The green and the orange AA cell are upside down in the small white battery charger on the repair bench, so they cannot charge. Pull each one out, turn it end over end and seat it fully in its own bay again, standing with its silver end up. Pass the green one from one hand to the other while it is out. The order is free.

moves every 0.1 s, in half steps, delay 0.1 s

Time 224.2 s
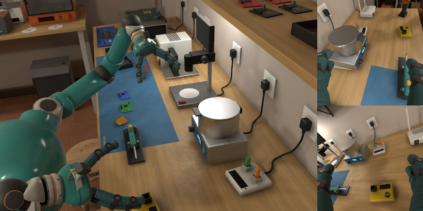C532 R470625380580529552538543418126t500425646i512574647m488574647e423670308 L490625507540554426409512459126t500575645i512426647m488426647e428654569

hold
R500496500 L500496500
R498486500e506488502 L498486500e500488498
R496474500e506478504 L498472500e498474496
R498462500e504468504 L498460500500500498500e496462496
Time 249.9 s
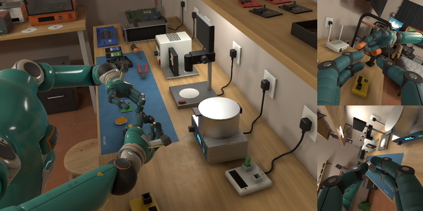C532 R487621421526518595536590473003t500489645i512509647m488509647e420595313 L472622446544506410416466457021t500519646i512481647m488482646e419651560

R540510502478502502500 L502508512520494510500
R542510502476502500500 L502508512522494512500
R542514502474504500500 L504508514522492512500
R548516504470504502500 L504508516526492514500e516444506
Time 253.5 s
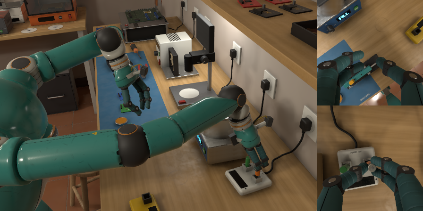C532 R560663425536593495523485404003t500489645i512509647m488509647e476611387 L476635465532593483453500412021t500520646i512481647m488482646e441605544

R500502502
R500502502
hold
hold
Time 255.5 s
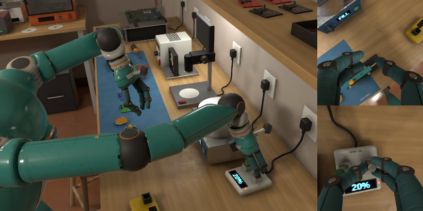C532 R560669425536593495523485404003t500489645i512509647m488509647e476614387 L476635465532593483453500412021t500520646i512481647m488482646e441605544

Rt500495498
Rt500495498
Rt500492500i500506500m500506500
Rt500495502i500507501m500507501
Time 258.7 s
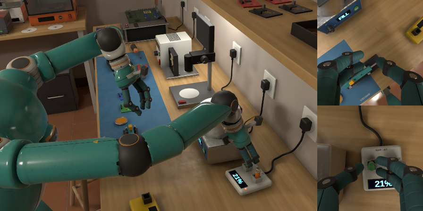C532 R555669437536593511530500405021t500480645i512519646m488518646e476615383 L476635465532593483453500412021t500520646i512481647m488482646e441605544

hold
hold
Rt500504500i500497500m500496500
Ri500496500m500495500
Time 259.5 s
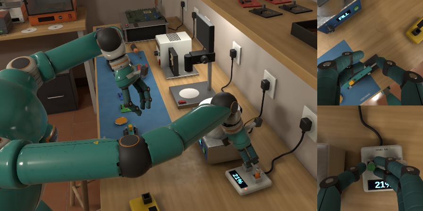C532 R555669437536593511530500405011t500485645i512514646m488512647e476615383 L476635465532593483453500412021t500520646i512481647m488482646e441605544

Rt500501500i500499500m500499500
Rt500504499i500497499m500497499
Rt500505498m500496499
Ri500496499m500495499
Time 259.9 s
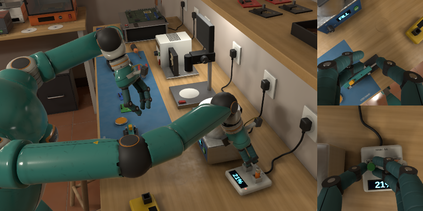C532 R555669437536593511530500405006t500488645i512512646m488510646e476615383 L476635465532593483453500412021t500520646i512481647m488482646e441605544

hold
Rm500497499
Rt500503499i500497499m500498499
R500498500
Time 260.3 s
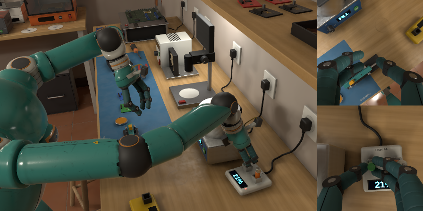C532 R555669437536593511530500405005t500488645i512512646m488509647e476615383 L476635465532593483453500412021t500520646i512481647m488482646e441605544

R500494500
R500488500
R500480500
R500472500
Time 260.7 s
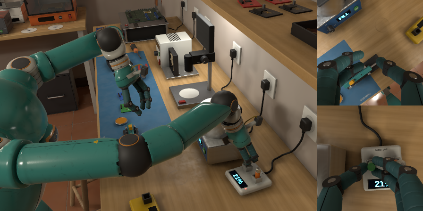C532 R555667437536593511530500405005t500488645i512512646m488509647e476615383 L476635465532593483453500412021t500520646i512481647m488482646e441605544

R500464500
R498458500
R482456500498498502500
R462458500498496504500
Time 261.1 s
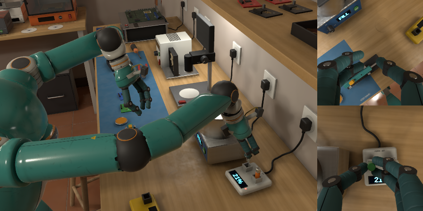C532 R554658437536593511530500405005t500488645i512512646m488509646e475610383 L476635465532593483453500412021t500520646i512481647m488482646e441605544

R440460498498496504500
R420462496496494506500e490466446
R408476496494494506500t500504499m500497499e488468448
R402488498494494506500i500496499
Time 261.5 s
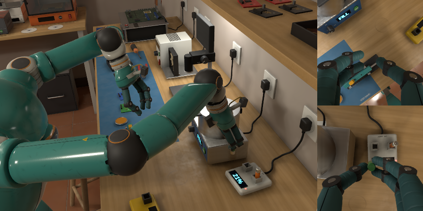C532 R540651436533594510534498406005t500488645i512512646m488509646e474605374 L476635465532593483453500412021t500520646i512481647m488482646e441605544

R400498498496494508500t500505498
R402504498496494508500i500495498m500497499
R402514498494494508500
R406526498494494508500m500497499
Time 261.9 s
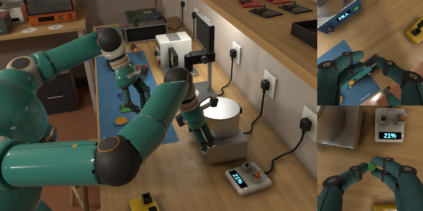C532 R519650436529595508538496408004t500489645i512511647m488509646e471601364 L476635465532593483453500412021t500520646i512481647m488482646e441605544

R424552498496494506500
R442572498498496506500 L500500500
R456574498498498506500
R468564500498498504500e502520496
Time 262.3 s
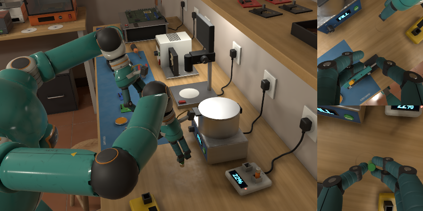C532 R503662435525597506541495409004t500489645i512511646m488508646e470604359 L476635465532593483453500412021t500520646i512481647m488482646e441605544

R476550500
R484536500500498502500
R492526500
R498516500
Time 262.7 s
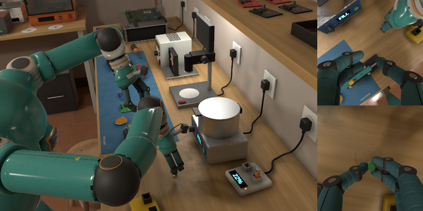C532 R499673435523597506542495410004t500489645i512511646m488508646e470608358 L476635465532593483453500412021t500520646i512481647m488482646e441605544

R500510500
R500510500
R500506500
hold
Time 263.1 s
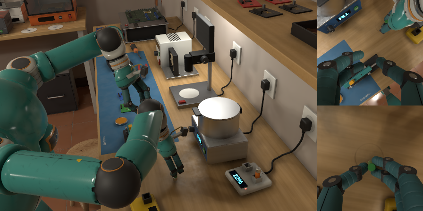C532 R499675435523597506542495410004t500489645i512511646m488508646e471610359 L476635465532593483453500412021t500520646i512481647m488482646e441605544

hold
Rt500502499i500498499m500499499
Rt500499500i500500501m500499500
Rt500498500i500502500m500502500
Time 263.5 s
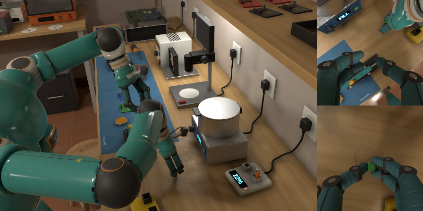C532 R499675435523597506542495410004t500489645i512511646m488508646e471610359 L476635465532593483453500412021t500520646i512481647m488482646e441605544

Rt500497500i500503500m500503500
Rt500496500i500504499m500505500
Rt500494500i500506500m500509500
R500500500i500504500
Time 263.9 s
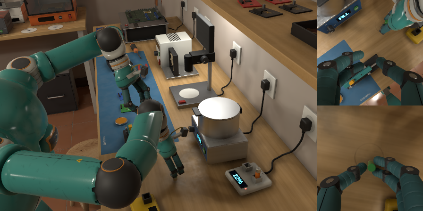C532 R499675435523597506542495410013t500484645i512516646m488513646e471610359 L476635465532593483453500412021t500520646i512481647m488482646e441605544

hold
Ri500501500
hold
hold
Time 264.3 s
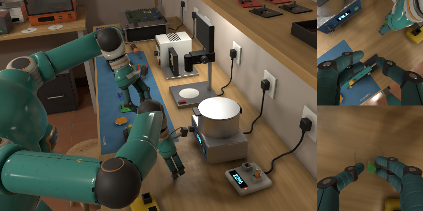C532 R499675435523597506542495410020t500481645i512518646m488518646e471610359 L476635465532593483453500412021t500520646i512481647m488482646e441605544

hold
R500486500 L504500492
R500472500 L510500484
R500458500 L516500474
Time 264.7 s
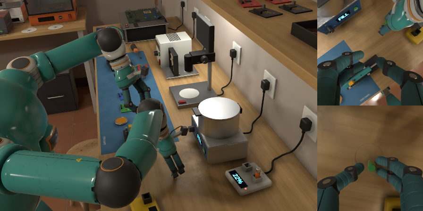C532 R499672435523597506542495410020t500481645i512518646m488518646e470609358 L477635464532593483453500412021t500520646i512481647m488482646e442605542

R500448500 L518500468
R496444494506500502500 L520500466
R490444484512502504500 L522500466
R486430476518504506500 L520506466
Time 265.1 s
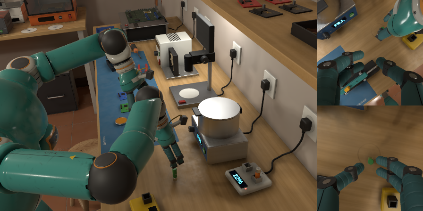C532 R498662434523597509542498409020t500481645i512518646m488518646e469605357 L481635458532593483453500412021t500520646i512481647m488482646e445605537

R484414474522504510500 L518514466
R482410472524504510500e462470446 L518520470
R480412470526504510500e456470442 L516526476
R480422470528506512500 L514530478
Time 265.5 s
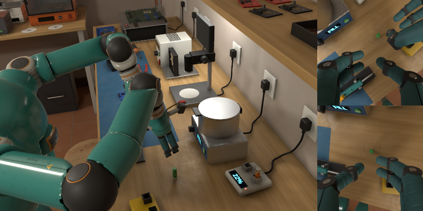C532 R494644429517595524539516409020t500481645i512518646m488518646e462599345 L485639451532593484453500412021t500520646i512481647m488482646e448606530

R482438472530506514500 L512532478
R484456474532506514500 L512534480
R486468476532506514500 L512534482
R486472476532506514500 L510536482
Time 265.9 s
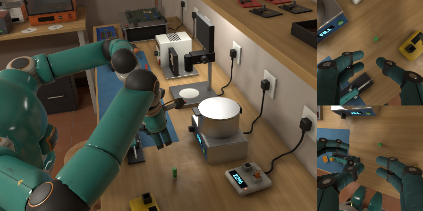C532 R489630423509587548531543415020t500481645i512518646m488518646e450597330 L488647446532593484453500412021t500520646i512481647m488482646e450610525

R486474476532504512500 L510534482
R484474476532504512500 L510536482
R484474476532506512500 L512536484
R486474478532506514500 L510534484
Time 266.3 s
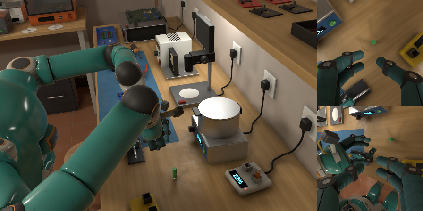C532 R486625418504576565524562426021t500481645i512518646m488518646e442598323 L490654442532593484453500412021t500520646i512481647m488482646e451614523

R486476478530506514500 L510534484
R488478480528506510500 L510530484
R490482484524504508500 L508526486
R492486488518502508500 L506520490
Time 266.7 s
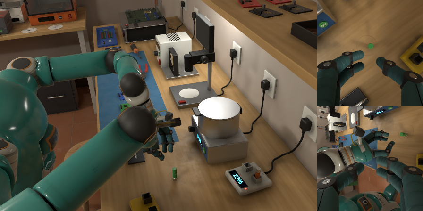C532 R483619414502560580515579441021t500481645i512518646m488518646e430597316 L492661439532593484453501412021t500520646i512481647m488482646e452617519

R494490492512502506500 L504514494
L502506498
R498500498502500502500
L500500500
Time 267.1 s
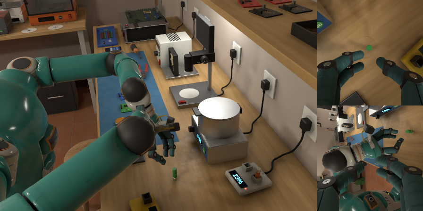C532 R482617413501554584512584447021t500481645i512518646m488518646e426596315 L493663438532593484453501412021t500520646i512481647m488482646e453619518

hold
L502500498
L512508494
L522518490
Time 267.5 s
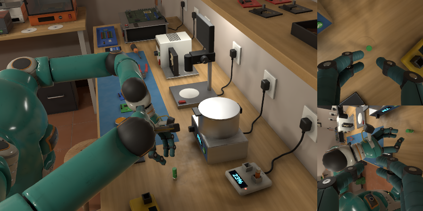C532 R482617413501553584512584447021t500481645i512518646m488518646e426596314 L494664437532593484453501412021t500520646i512481647m488482646e453619517

L526528488
L526534488
L516536492
L506534496
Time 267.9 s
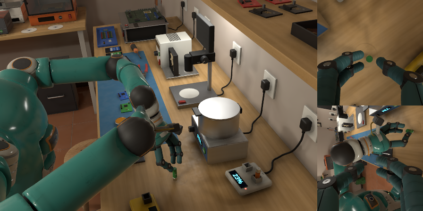C532 R482617413501554584512584447021t500481645i512518646m488518646e426596315 L499670435532593484453501412021t500520646i512481647m488482646e453622514

L500524500
L500518502
L500510500
hold
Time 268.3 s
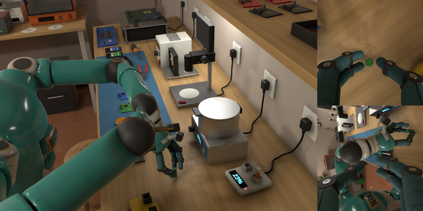C532 R482617413501554584512584447021t500481645i512518646m488518646e426596314 L499675435532593484453501412021t500520646i512481647m488482646e453625514

hold
hold
Lt500495500i500505500m500505500
hold
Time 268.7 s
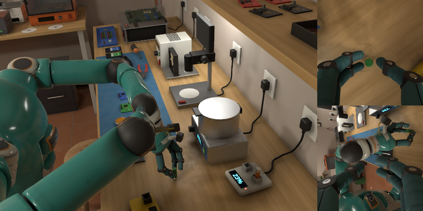C532 R482617413501553584512584447021t500481645i512518646m488518646e426596314 L499675435532593484453501412021t500519646i512481647m488482646e453625514

Lt500495500i500505500m500505500
Lt500495500i500505500m500505500
Lt500499500i500501500m500501500
Lt500496498i500503499m500503499
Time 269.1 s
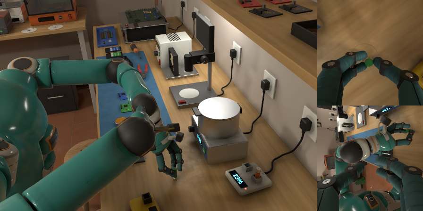C532 R482617413501554584512584447021t500481645i512518646m488518646e426596314 L499675435532593484453501412009t500513646i512487647m488487647e453625514

Lt500495498i500503499m500503499
Lt500497499i500502499m500502499
Lm500503499
hold
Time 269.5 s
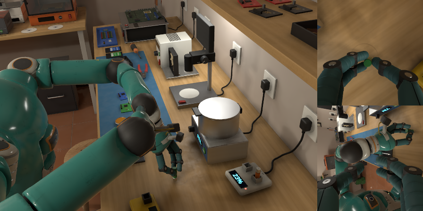C532 R482617413501554584512584447021t500481645i512518646m488518646e426596314 L499675435532593484453501412006t500511645i512489646m488487647e453625514

hold
R500500504502500500500 L500494500
R498500506506500502500 L500488500
R496500510508502504500 L500480500
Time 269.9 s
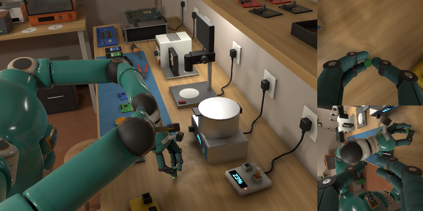C532 R482617413500552585512585448021t500481645i512518646m488518646e426596315 L499674435532593484453501412006t500512645i512489646m488488646e453625514

R496500512510504504500 L500474500
R494502514510502504500 L500464500
R496502514510502504500 L498458502
R494500514512502504500 L490452508494504494500
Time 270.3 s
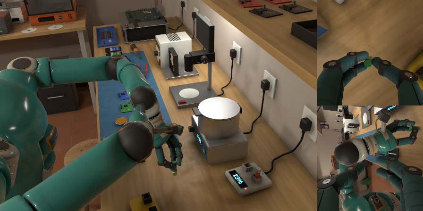C532 R481617416500546589508588454021t500481645i512518646m488518646e425596314 L499668435532593484453501412006t500512645i512489646m488488646e453622514

R494500514512502504500 L480448514488508488500
R494502516512502504500 L468436522484512482500
R494502516510502504500 L462426526480516478500
R494502514510502504500 L460418528478516474500
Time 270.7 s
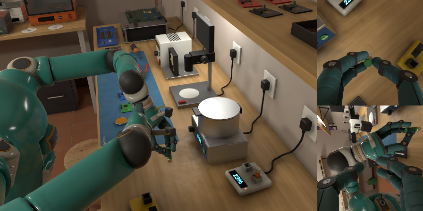C532 R480618419500538592505592462021t500481645i512518646m488518646e425596314 L494655438541587472447498415006t500512645i512489646m488488646e452618523

R494502514512502504500 L462422526478516476500
R494502514512502504500 L464430524478518476500i500501500m500504499
R496500514510502504500 L466442524478518476500t500497499
R496500514510502504500 L468458522478516476500i500502500
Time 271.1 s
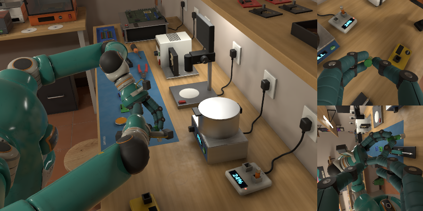C532 R479618422501531595501595469021t500481645i512518646m488518646e425597314 L486638443551572453436496423006t500512645i512489646m488488647e445616540

R494502514512502504500 L472470522478516476500t500496499m500505498
R494502514512502504500 L474478520478516476500i500503499
R496500514510502504500 L474480518478516474500i500502499e450530556
R494500514510502506500 L474482518478516474500t500498499i500501499
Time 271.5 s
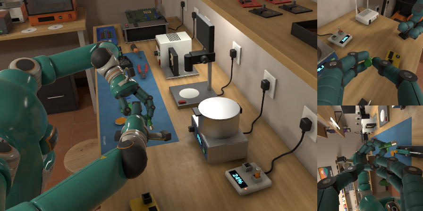C532 R477617426501522598497598478021t500481645i512518646m488518646e426598314 L480630448557550435426498433005t500511645i512491646m488488646e433623556

R494502514512502506500 L474482518478518474500m500504499
R494502514512502504500 L474482520478518474500t500497499
R494502516510502504500 L474480520478516476500t500497499
R496500516512502504500 L474480518476516476500
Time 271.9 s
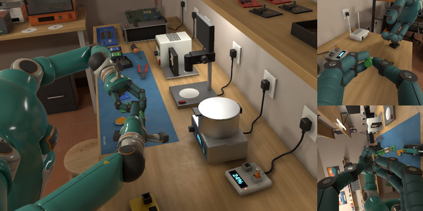C532 R476618429502514599494599486021t500481645i512518646m488518646e427599314 L474626452556530423419502442005t500511645i512490645m488488647e423629564

R496500514512502504500 L476482518476516474500
R496502512510502504500 L476482518478518474500
R496502510508502502500 L478480516478516474500
R496502508506500502500 L484484508476516476500
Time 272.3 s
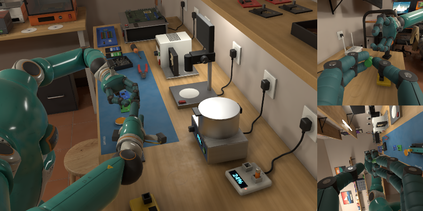C532 R475618432504506600491599495021t500481645i512518646m488518646e429602314 L468621456548503412413511452005t500511645i512490645m488488647e409634573

R498500506504500502500 L490488498478516476500
L500494484480514478500
L508498474484512482500
L510500476486510486500
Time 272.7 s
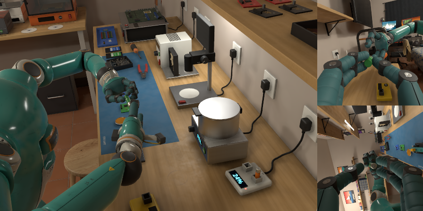C532 R475618433504504600490599496021t500481645i512518646m488518646e430602315 L468619453537483409411519460005t500511645i512490645m488488647e410639571

L508500482490508488500
L504500490
hold
hold
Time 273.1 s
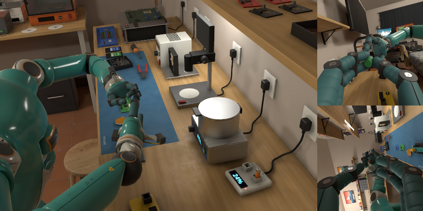C532 R475618433504504600490599496021t500481645i512518646m488518646e430602315 L469619450533477408410522462005t500511645i512490645m488488647e413640569

hold
R492498506500508500500
R484496512500514500500
R480496518498516498500
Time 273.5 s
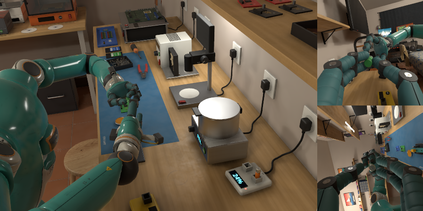C532 R474617434507504600490599497021t500481645i512518646m488518646e429602314 L469619450533477408410522462005t500511645i512490645m488488647e413640569

R482498524498514500500
R486502524498508500500
R492502520e514506504
R496500516e514506504
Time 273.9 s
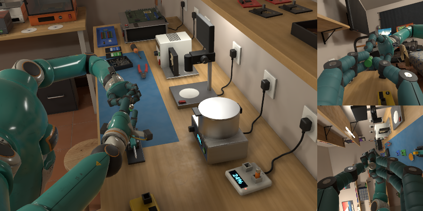C532 R471617438515505599490599496021t500481645i512518646m488518646e429602314 L469619450533477408410522462005t500511645i512490645m488488647e413640569

R498498512e510504502
hold
L500500500
hold
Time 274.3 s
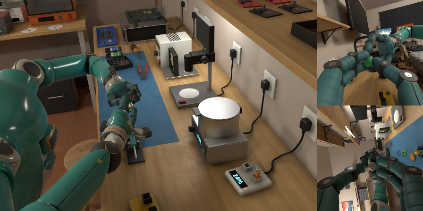C532 R470617440515505599490599496021t500481645i512518646m488518646e431603315 L469619450533477408410522462005t500511645i512490645m488488647e413640569

hold
Rt500507501i500495501m500495501
hold
Rt500507500i500495501
